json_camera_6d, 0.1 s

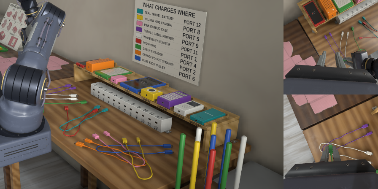R -527 -99 1820, -19 72 66, 94 -7 34, 13. L -481 -272 1870, 29 88 37, 9 36 -93, 30. Base. Camera 696, 5 -93 -35
{"right": {"position": [-0.527, -0.099, 1.820], "rotation": [-0.297, -0.685, 0.665, 0.937, -0.073, 0.343], "gripper": 0.013}, "left": {"position": [-0.481, -0.272, 1.870], "rotation": [0.952, -0.305, -0.026, 0.089, 0.359, -0.929], "gripper": 0.030}, "base": [0.000, 0.000, 0.000]}

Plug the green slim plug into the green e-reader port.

{"right": {"position": [-0.478, -0.134, 1.818], "rotation": [-0.061, -0.697, 0.714, 0.994, 0.021, 0.106], "gripper": 0.000}, "left": {"position": [-0.481, -0.272, 1.869], "rotation": [0.952, -0.304, -0.027, 0.089, 0.359, -0.929], "gripper": 0.030}, "base": [0.000, 0.000, 0.000]}
